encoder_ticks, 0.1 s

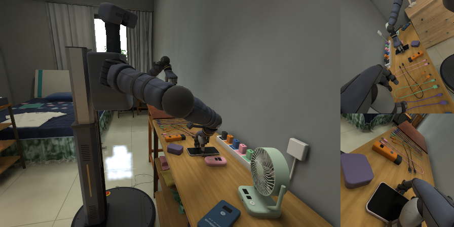R joints 75 55 -102 96 112 -43 -62, 474 -198 15, 0 -1 -100, 7 100 -1, 73, tips 14 3 125, 24 91 125, 6 91 125, -10 40 61, -21 40 55. L joints 36 58 -5 120 102 -99 -25, 400 270 274, 0 0 -100, -29 96 0, 28, tips 15 -17 124, 15 -76 125, 7 -43 74, -10 -40 66, -21 -39 60. Torso joints 677. Base. Camera 139 -950 442, 21 94 -28, 98 -21 3
2896,2677,885,3145,3323,1561,1343,73,14,3,125,24,91,125,6,91,125,-10,40,61,-21,40,55,2452,2710,1989,3416,3203,921,1758,28,15,-17,124,15,-76,125,7,-43,74,-10,-40,66,-21,-39,60,677,0,0,2048

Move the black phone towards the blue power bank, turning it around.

2900,2678,883,3146,3320,1557,1349,59,16,33,123,23,71,124,6,78,124,-10,40,59,-21,40,54,2453,2710,1988,3415,3203,921,1758,28,15,-17,124,15,-76,125,7,-43,74,-10,-41,66,-21,-39,60,677,0,0,2048
